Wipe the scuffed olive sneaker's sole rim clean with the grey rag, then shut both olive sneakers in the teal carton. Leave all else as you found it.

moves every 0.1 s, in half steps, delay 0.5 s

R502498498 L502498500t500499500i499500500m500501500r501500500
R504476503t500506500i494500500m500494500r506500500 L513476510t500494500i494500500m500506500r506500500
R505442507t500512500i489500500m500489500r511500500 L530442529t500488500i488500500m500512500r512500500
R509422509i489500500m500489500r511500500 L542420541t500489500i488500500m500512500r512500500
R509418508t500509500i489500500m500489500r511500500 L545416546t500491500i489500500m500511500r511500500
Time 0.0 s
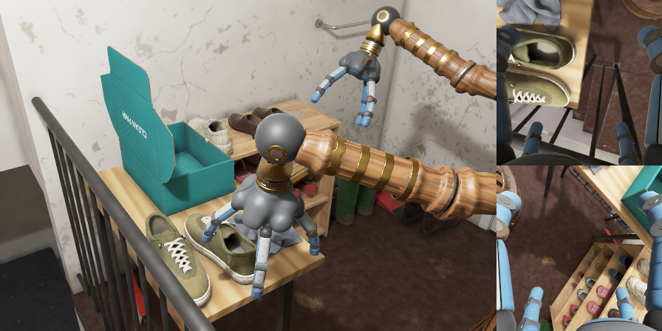C531 R570635560457585469447504585196t500390679i609500679m500609679r391500679e670602509 L508651426492597524599510494195t500610679i610500679m500390679r390500679e616601396

R507426507t500506500i489500500m500489500r511500500 L540424539t500494500i489500500m500511500r511500500
R505438507t500505500i489500500m500489500r511500500 L531438531t500495500i489500500m500511500r511500500
R503446505t500505500i489500500m500489500r511500500 L528448529t500495500i489500500m500511500r511500500
R502456502t500507500i496500500m500496500r504500500e493494529 L522458524t500493500i489500500m500511500r511500500
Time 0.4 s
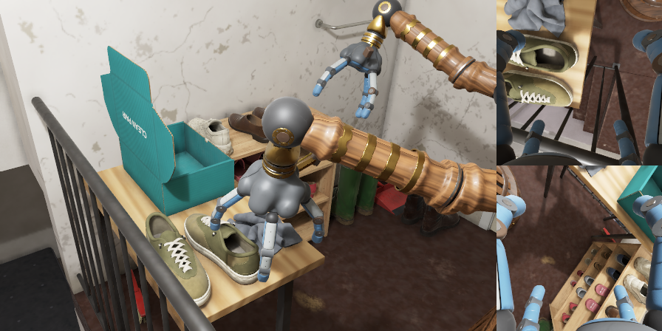C531 R571625561456585469447503585179t500401679i599500679m500599679r401500679e668601512 L513640432492597524599510494178t500599679i599500679m500401679r401500679e618600396

R502478500t500508500i496500500m500496500r504500500e501496520 L512476512t500492500i489500500m500511500r511500500
R504494501t500504500i499500500m500499500r501500500 Lt500491500i489500500m500511500r511500500
Rt500505501i484500500m500484500r516500500 Lt500491500i495500500m500505500r505500500
Rt500500499i498500500m500498500r502500500 Lt500491500i496500500m500504500r504500500
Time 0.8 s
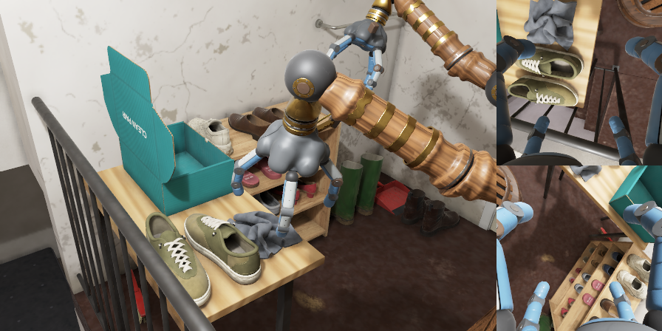C531 R572610563456585469447503585159t500408679i587500679m500587679r413500679e665600517 L521626439492597524599510494158t500592679i586500679m500414679r414500679e618600395

Rt500503500i497500500m500497500r503500500 Lt500491500
Rt500501499i506500499m500506499r494500499 Lt500499500i491500500m500509500r509500500
R502498498 L502498498i499500500m500501500r501500500
Rt500501500 Lt500498500
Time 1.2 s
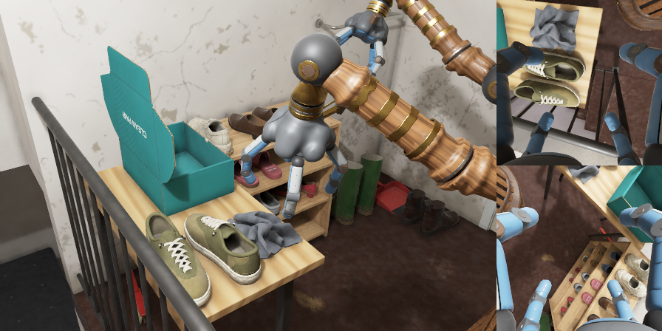C531 R572608563457585469447504585147t500415679i582500679m500582679r418500679e665600520 L522623441492597524599510494136t500581679i574500679m500426679r426500679e617600396

R504498499
Ri501500500m500501500r499500500
R502498498
hold
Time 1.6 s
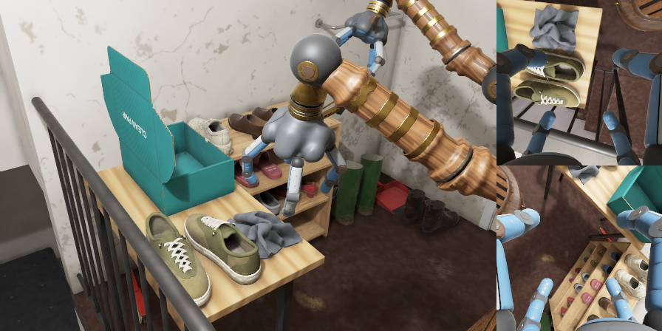C531 R572608563457585469447504585144t500417679i581500679m500581679r419500679e665600520 L522623441492597524599509494126t500576679i569500679m500431679r431500679e617600396

L502498498
R498496500502498502500
R496492501505494505500
R491488503507492505500
R487482504511488506500
R485478506513484508500e497496520 L502500498
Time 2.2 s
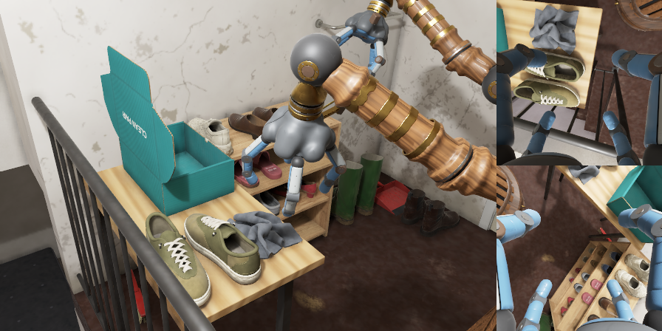C531 R572608563457585469447504585145t500418679i582500679m500582679r418500679e665600520 L522623441492597524599509494125t500573679i572500679m500428679r428500679e617600396

R483476507517482511500e496494524
R480472509518480513500e494494523
R474468508520476513500e492492525
R474464508524474514500e491490529
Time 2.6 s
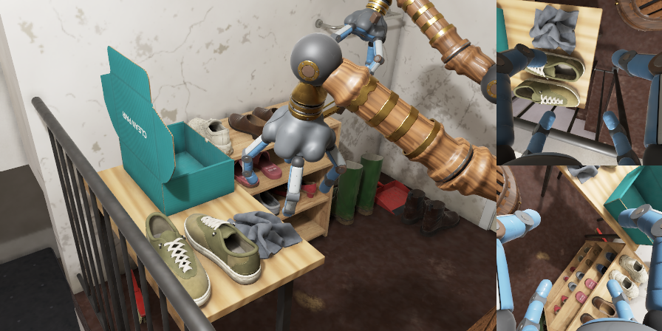C531 R570605564455585471441497581145t500418679i582500679m500582679r418500679e664599521 L522623441492597524599510494125t500573679i572500679m500428679r428500679e617600396

R472462508526472514500e493490529
R472460508530468517500e495490534
R472458508532466517500e496488536
R472458508534464516500e496486538
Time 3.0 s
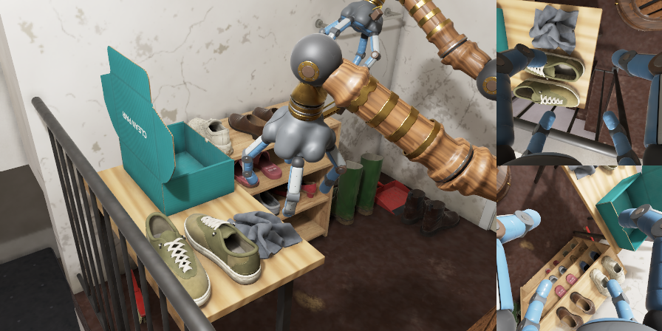C531 R565600566453584475432483571145t500418679i582500679m500582679r418500679e664598525 L522623441492597524599509494125t500573679i572500679m500428679r428500679e617600396

R473456506536460516500e496484540
R473456506538458514500e499482542
R473458504540458515500e501482545
R477460502542456513500e505482543
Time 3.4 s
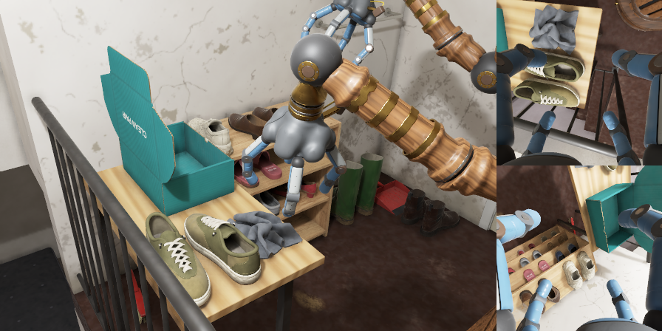C531 R558591569448584482420460544145t500418679i582500679m500582679r418500679e662595533 L522623441492597524599509494125t500573679i572500679m500428679r428500679e617600396

R480462499544454513500e507480546
R482464499545454511500e509478546
R484470497545452509500e511476546
R487474494545450507500e515474547
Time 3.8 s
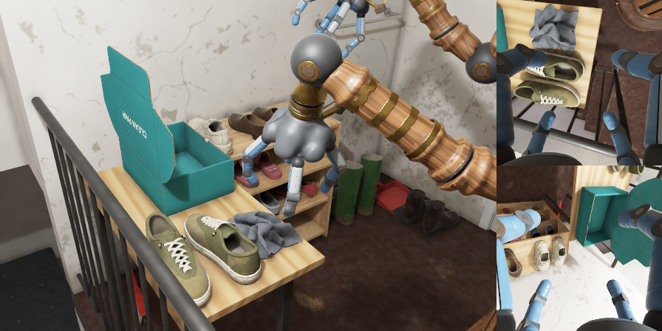C531 R551582571444582490417444503145t500418679i582500679m500582679r418500679e662591543 L522623441492597524599509494125t500573679i572500679m500428679r428500679e618600396

R491480492548450506500e519474548
R495486493548450504500e521472548
R499490492546450501500e523472546
R502496490545450499500e523470544
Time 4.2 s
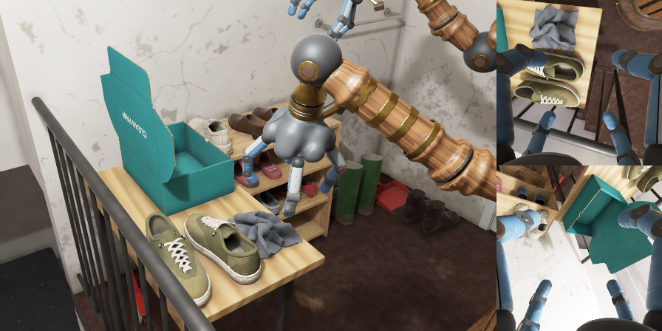C531 R547575571441581496426445461145t500418679i582500679m500582679r418500679e663588550 L522623441492597524599509494125t500573679i572500679m500428679r428500679e618600396

R506504491545450497500e528470543
R509508491543450497500e530470539
R514514490541452496500e532470538
R518518491539452494500e532470538
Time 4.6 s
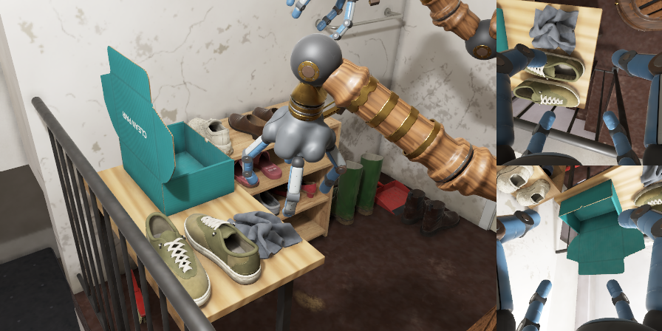C531 R545572570439579503451465420145t500418679i582500679m500582679r418500679e667582560 L522623441492597524599509494125t500573679i572500679m500428679r428500679e618600396

R522524491538452492500e533468536
R524526492536454492500e533468532
R528530492534456491500e534470528
R530532493532458489500
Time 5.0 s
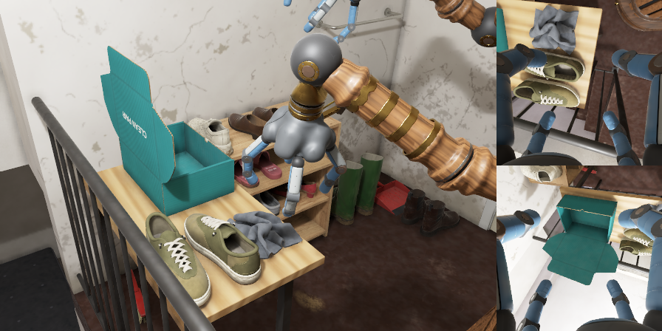C531 R546573569440579507486498401145t500418679i582500679m500582679r418500679e673576570 L522623441492597524599509494125t500573679i572500679m500428679r428500679e618600396

R532534493528460488500
R533534493526462490500
R535534494524464490500
R535534494522466489500e530474517
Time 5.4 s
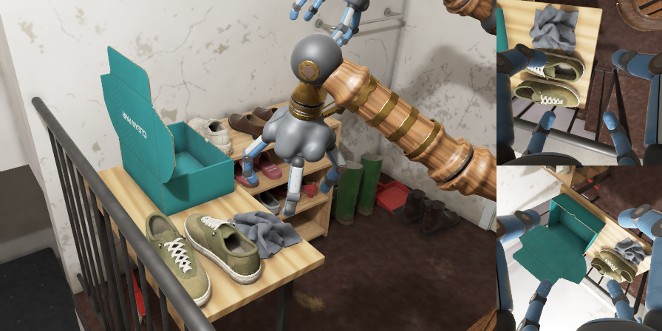C531 R551580567442581509526529408145t500418679i582500679m500582679r418500679e684568578 L522623441492597524599509494125t500573679i572500679m500428679r428500679e617600396

R535532494518468489500e528478513
R533530495516470490500e526478512
R531528495516474490500e524480512
R531526495513476492500e521482509
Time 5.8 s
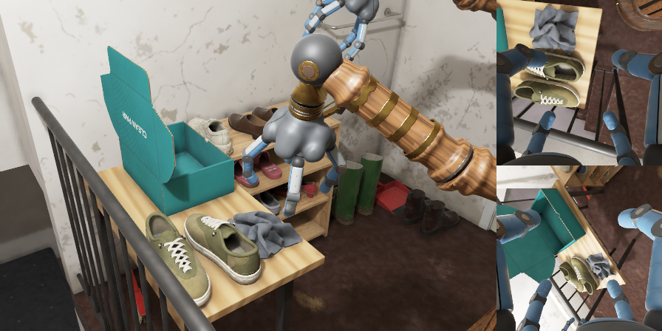C531 R558588566446584510554543428145t500418679i582500679m500582679r418500679e691562583 L522623441492597524599509494125t500573679i572500679m500428679r428500679e617600396

R527522496509480491500e519486507
R525518496507484493500
R521514495507486495500
R517512497507488497500
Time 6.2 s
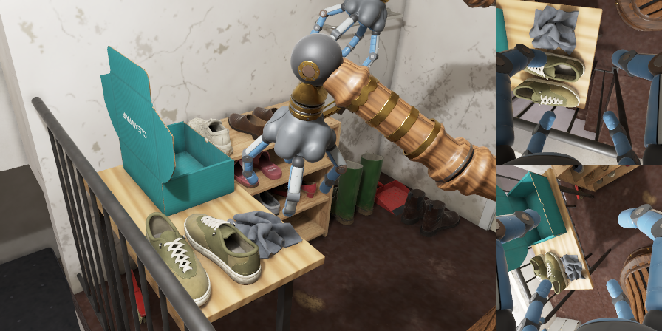C531 R564594565450586510570547446145t500418679i582500679m500582679r418500679e697558585 L523623441492597524599509494125t500573679i572500679m500428679r428500679e617600396

R511506498505492497500
R507502497
hold
R501500496
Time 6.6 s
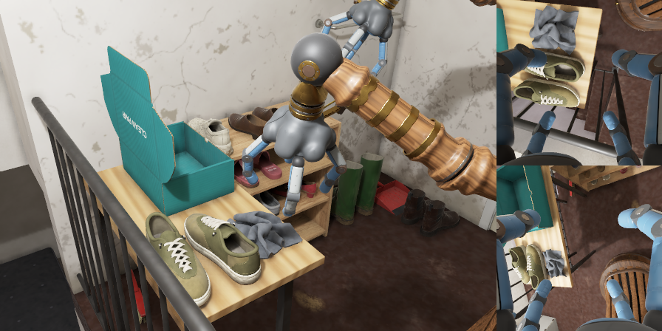C531 R570599564453588509579547461145t500418679i582500679m500582679r418500679e701555586 L522623441492597524599510494125t500573679i572500679m500428679r428500679e617600396

hold
hold
hold
hold
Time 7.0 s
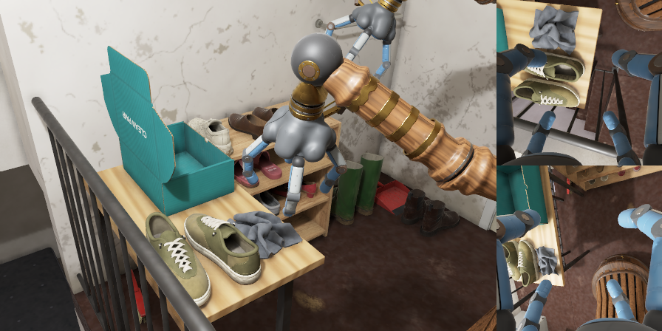C531 R572601564454588509582546466145t500418679i582500679m500582679r418500679e703553588 L522623441492597524599510494125t500573679i572500679m500428679r428500679e617600396

R501498496
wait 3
B501497503
B502492510
B504486519
B506481526
B508475533
B510469541
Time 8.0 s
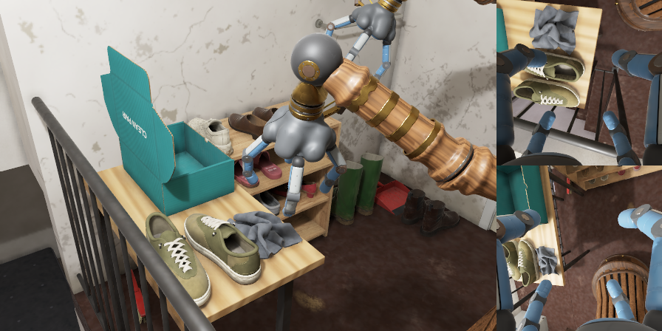C531 R572601564454588509582546466145t500418679i582500679m500582679r418500679e703553588 L523623441492597524599509494125t500573679i572500679m500428679r428500679e618600396

R502498500 B512464548
B513460554
B515456560
B517452565
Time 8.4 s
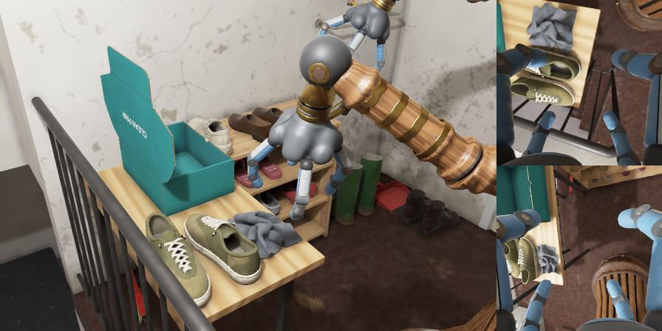C531 R566601565453588506584546472145t500418679i582500679m500582679r418500679e695553599 L526623438491597524600509502125t500573679i572500679m500428679r428500679e625600401

B518449570
B520446575
B521443577
B521441579
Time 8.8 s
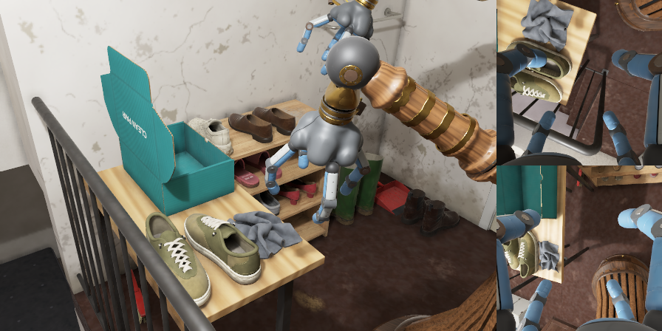C531 R554601566453588498588546486145t500418679i582500679m500582679r418500679e676553620 L536623435487597522598509518125t500573679i572500679m500428679r428500679e638600414

B521440581
B522440583
B523440583
B523440582
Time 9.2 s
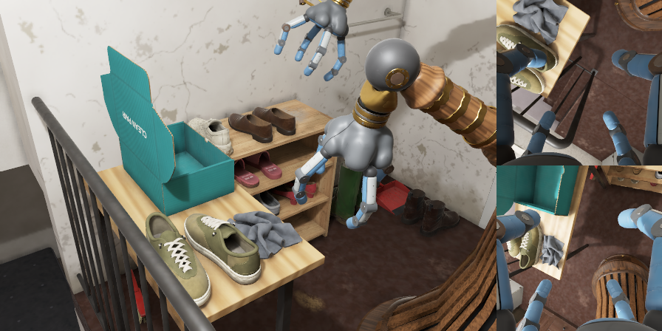C531 R540601564454588489589546503145t500418679i582500679m500582679r418500679e653553638 L547623432483597519593509536125t500573679i572500679m500428679r428500679e650600428

B522440581
B521442579
B520444576
B519447573
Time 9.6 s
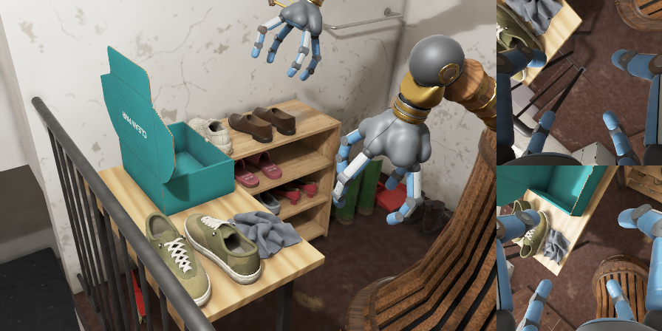C531 R520601558459588477584546527145t500418679i582500679m500582679r418500679e604553661 L563623433478597513579510560125t500573679i572500679m500428679r428500679e665600461

B517450570
B516453564
B515457558
B513462552
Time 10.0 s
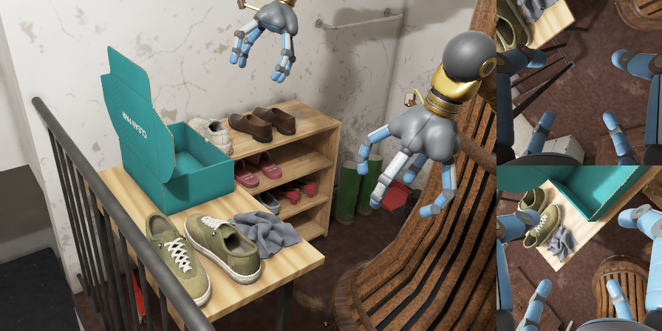C531 R506601549466588468575546547145t500418679i582500679m500582679r418500679e562553669 L577623437476597508562510578125t500573679i572500679m500428679r428500679e669600488

B511466546
B509471539
B508477531
B506482523
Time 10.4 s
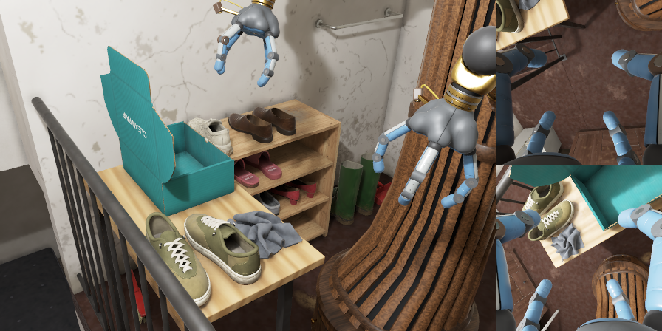C531 R496601537473588462564546561145t500418679i582500679m500582679r418500679e526553666 L588623442475597503546510588125t500573679i572500679m500428679r428500679e668600511

B503488516
B501494509
hold
hold
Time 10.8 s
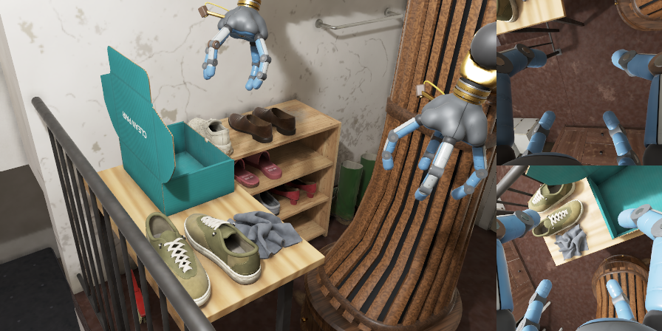C531 R490601530478588459557546568145t500418679i582500679m500582679r418500679e506553662 L593623447475597499535510593125t500573679i572500679m500428679r428500679e664600524

hold
hold
hold
hold
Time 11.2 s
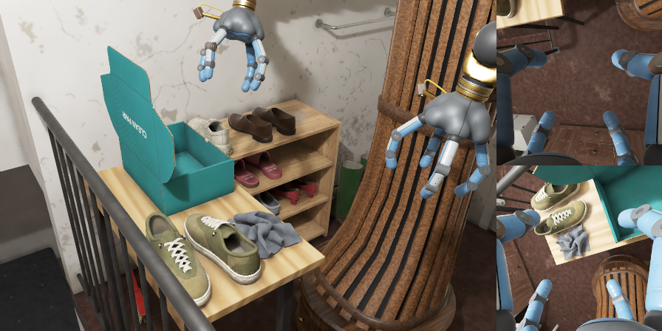C531 R489601528479588458554546570145t500418679i582500679m500582679r418500679e500553660 L595623448475597499532510594125t500573679i572500679m500428679r428500679e663600528

L500498502
L494498501500502502500
L488498502499504504500
L481496505499506504500e486502496
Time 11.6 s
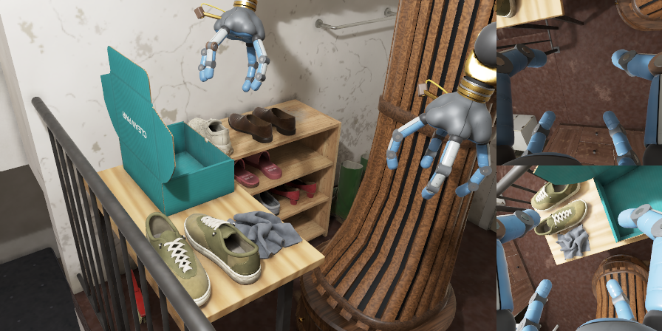C531 R489601528479588458555546570145t500418679i582500679m500582679r418500679e501553660 L595623448475597499532510594125t500573679i572500679m500428679r428500679e663600528

L475494506499508504500e481504495
L469494505501508504500e479504491
L462492508501510506500e480504489
L460490510499512508500e479504491
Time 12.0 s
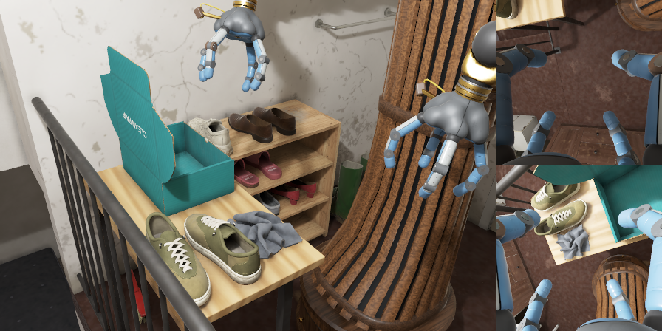C531 R489601528479588458555546570145t500418679i582500679m500582679r418500679e501553661 L594623448474597499533510594125t500573679i572500679m500428679r428500679e663600528

L456488509499514508500e475506490
L450486510499516508500e472504485
L445484511498516510500e472504483
L443482513496516510500e472504483
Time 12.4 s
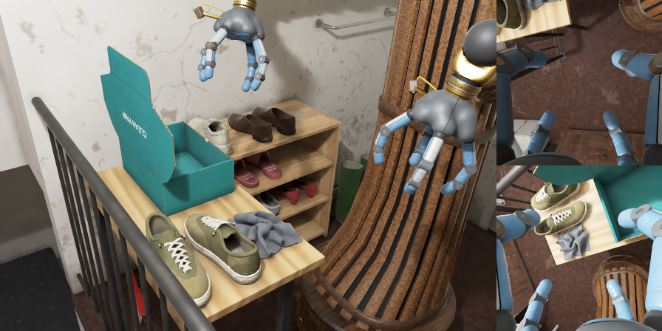C531 R489601528479588458555546570145t500418679i582500679m500582679r418500679e501553661 L586621450470595501539511591125t500573679i572500679m500428679r428500679e659601526

L441480513496518510500e471504481
L439478514496520510500e469504479
L437476516494522511500e469504477
L437474516494524511500e470502475
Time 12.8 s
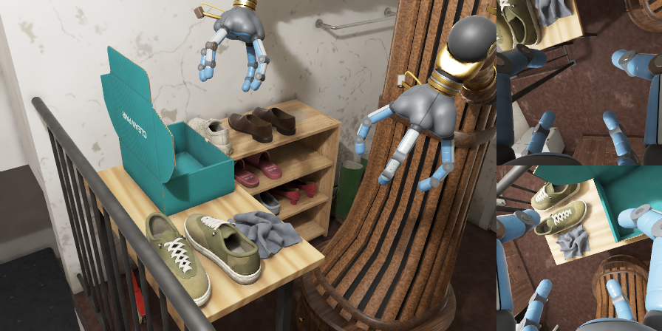C531 R489601528479588458555546570145t500418679i582500679m500582679r418500679e501553661 L574619453465594504548515586125t500573679i572500679m500428679r428500679e654602524

L439472516494524511500e470502471
L440472519492524509500e471500469
L442472521492526509500e473500469
L444472521491526509500e473498465
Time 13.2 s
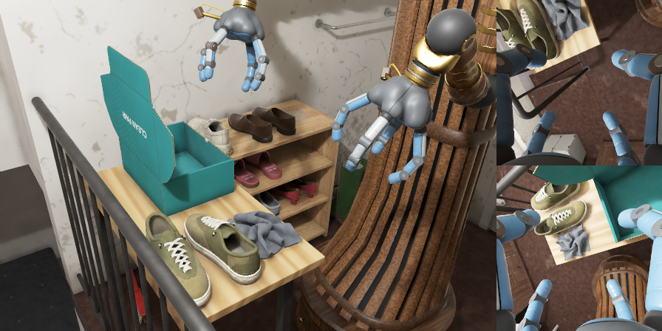C531 R489601528479588458555546570145t500418679i582500679m500582679r418500679e501553661 L560614456460591506559521578125t500573679i572500679m500428679r428500679e647603520

L446474522491528509500e475500464
L450476522491528509500
L456478521489528506500
L459482526487528504500
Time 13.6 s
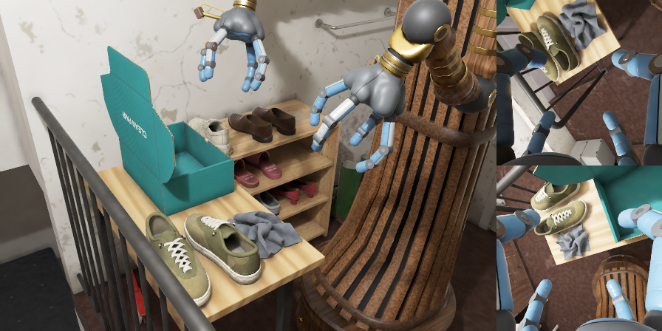C531 R489601528479588458555546570145t500418679i582500679m500582679r418500679e501553661 L546608461456589509571529564125t500573679i572500679m500428679r428500679e641603513

L463486527487528504500e487494457
L468490525488530502500
L472496526486534500500e492492446
L480504523486534498500e496492449
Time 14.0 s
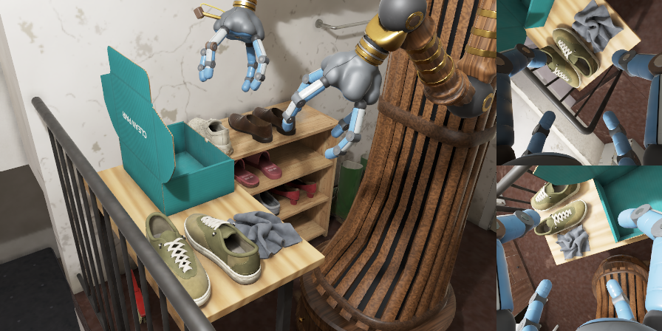C531 R489601528479588458555546570145t500418679i582500679m500582679r418500679e501553661 L535604465454588512580536547125t500573679i572500679m500428679r428500679e637603508

L489508520486532498500e502492452
L495512517485532495500e504492450
L496514510483530495500e505488442
L498514502481528495500e509484435
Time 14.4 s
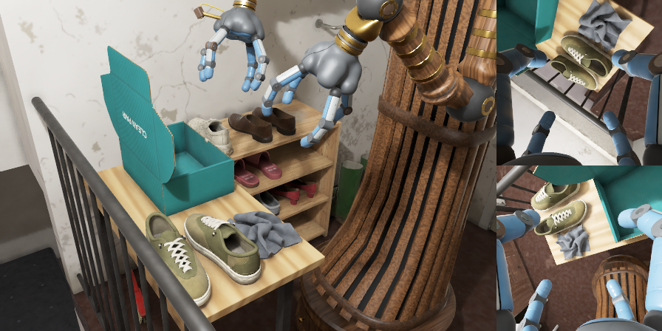C531 R489601528479588458555546570145t500418679i582500679m500582679r418500679e501553661 L526601472456589513589541521125t500573679i572500679m500428679r428500679e633601496

L505518497479528495500e511482433
L511524496479528493500e514482435
L506522501483518495500e514480437
L494508511486502502500e510478439
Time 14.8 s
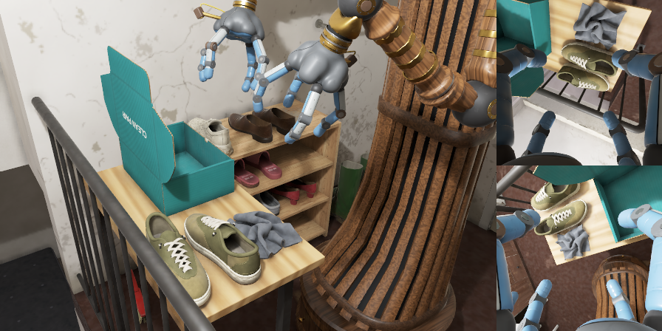C531 R489601528479588458555546570145t500418679i582500679m500582679r418500679e501553661 L524604475462592511592539494125t500573679i572500679m500428679r428500679e634599486

L489500520487494506500e508476440
L492500525491492509500e509476445
L496504526492492509500e510476449
L502506527494494509500e512478453
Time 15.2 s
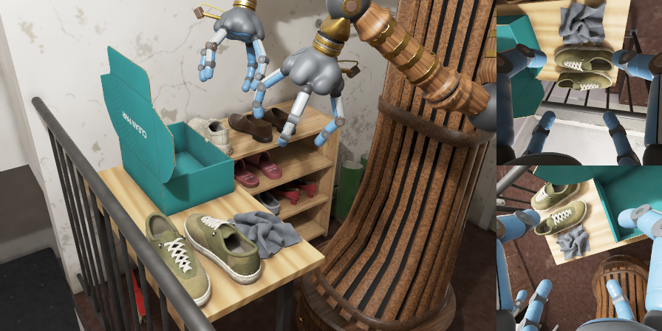C531 R489601528479588458555546570145t500418679i582500679m500582679r418500679e501553661 L525609475468595503591532472125t500573679i572500679m500428679r428500679e637596473

L506510525497496508500e511478457
L508512524497496508500e512478461
L512514524499496506500e512478463
L515514523499498506500e512480465
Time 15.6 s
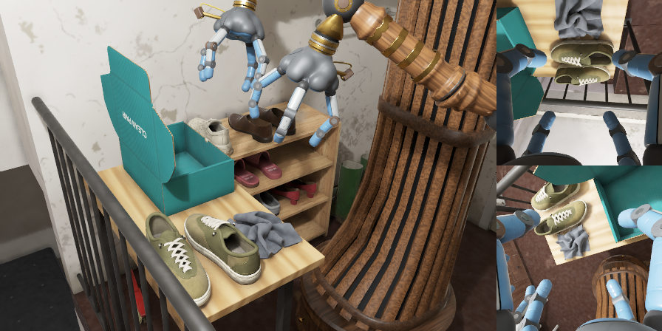C531 R489601528479588458555546570145t500418679i582500679m500582679r418500679e501553661 L522610479463593493590534474125t500573679i572500679m500428679r428500679e639591461

L517516521499498504500e511482469
L518516517501498504500e508482473
L518514515e510482475
L518512515502500502500e507484479
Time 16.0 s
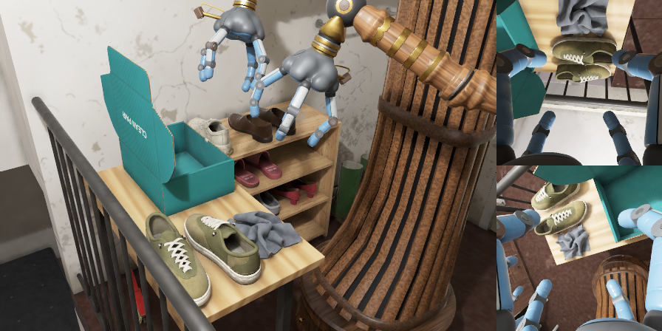C531 R489601528479588458555546570145t500418679i582500679m500582679r418500679e501553661 L523612484458590489589539477125t500573679i572500679m500428679r428500679e642586453

L516510513e505486483
L515510510e502490486
L513508508502498500500e502492488
L509506506e501494492
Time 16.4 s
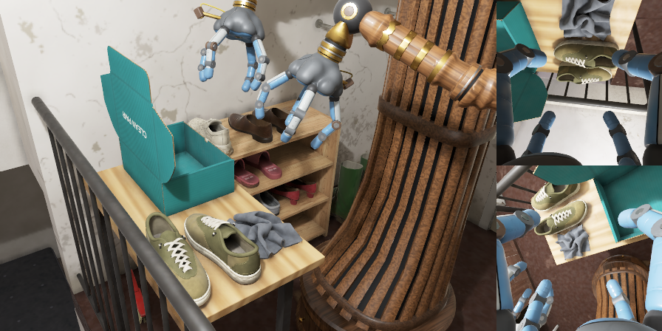C531 R489601528479588458555546570145t500418679i582500679m500582679r418500679e501553661 L526616488456589488588541478125t500573679i572500679m500428679r428500679e644582446

L508504503e501496496
hold
hold
L502498500
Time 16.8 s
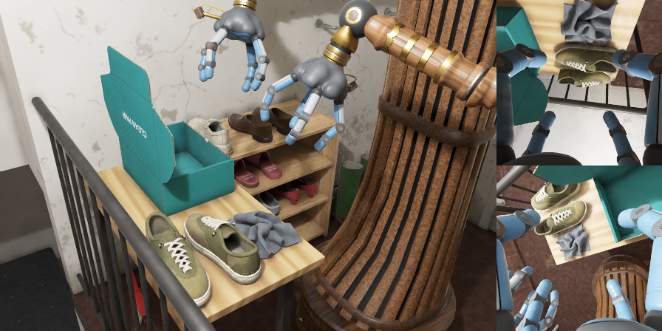C531 R489601528479588458555546570145t500418679i582500679m500582679r418500679e501553661 L529618491455588488588542479125t500573679i572500679m500428679r428500679e646580443

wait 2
R504502501 L502502500
R504510501e498512498 L504510501e498512500
R502522500e498526498 L504524501e498526500
R502536500e498538498 L502536500e498538500
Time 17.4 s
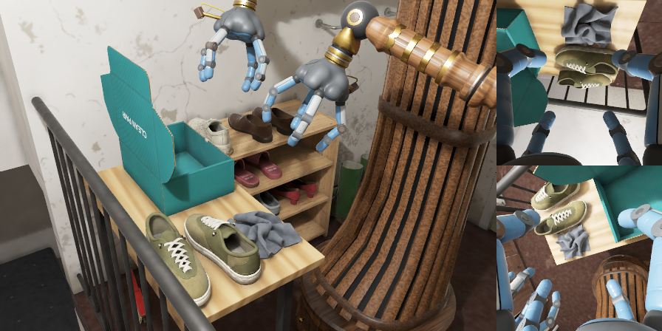C531 R489601528479588458555546570145t500418679i582500679m500582679r418500679e501553661 L530619491455589488588542479125t500573679i572500679m500428679r428500679e646579443

R502546500e500542498 L502546500e500542500
R502552500e500546498 L502552500e502542500
R502546500e500544498 L502546500e500542500
R504538501e498542498 L502540500e498542500
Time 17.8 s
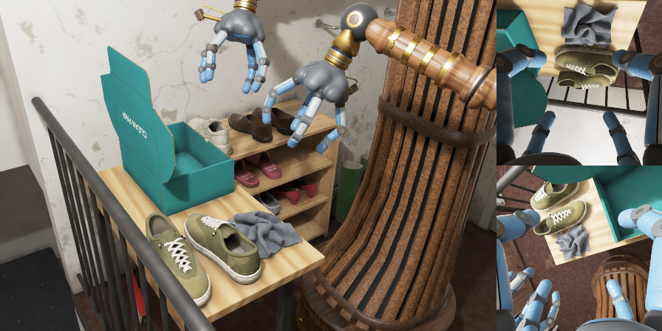C531 R489604528479588458555546570145t500418679i582500679m500582679r418500679e501556661 L530622491455589488588542479125t500573679i572500679m500428679r428500679e646582443

R504538501e498540498 L502538500e498542500
R502540500e498540498 L502538500e500540500
R502536500e498538498 L502536500e498540500
R502536500e496538497 L504536501e498540500
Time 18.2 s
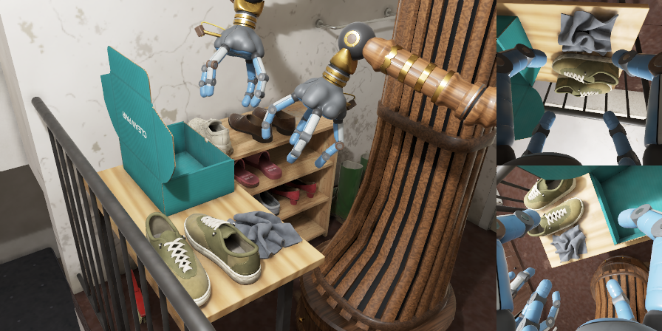C531 R489615528479588458555546570145t500418679i582500679m500582679r418500679e501565661 L530633491455589488588542479125t500573679i572500679m500428679r428500679e646591443

R502540500e498540498 L504540501e498542500
R502540500e498542498 L502542500e498542500
R502538500e498542498 L502538500e498542500
R504538501e498540498 L502538500e498542500
